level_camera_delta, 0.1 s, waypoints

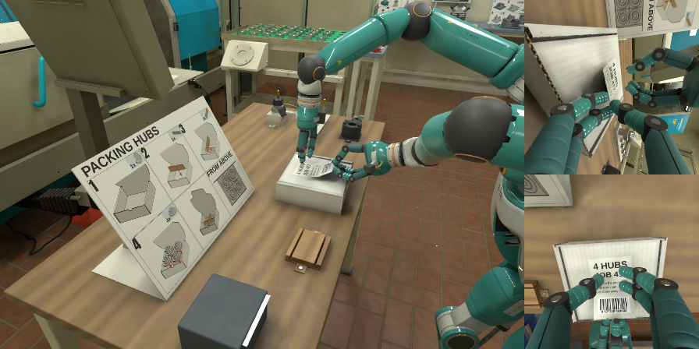R 123 454 853, -1 100 0, 36 1 93, 20, tips 0 -19 146, 12 18 146, -12 18 147. L 211 464 819, -75 44 49, -31 -90 32, 0, tips 0 5 145, 12 -12 146, -12 -4 146. Base. Camera 1422, 0 52 85, 100 -1 0

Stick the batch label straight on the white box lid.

R501510500500500500499t500501499i500500500m500501501 L500500500500500500501t500499500i500501499m500501500 B500500500
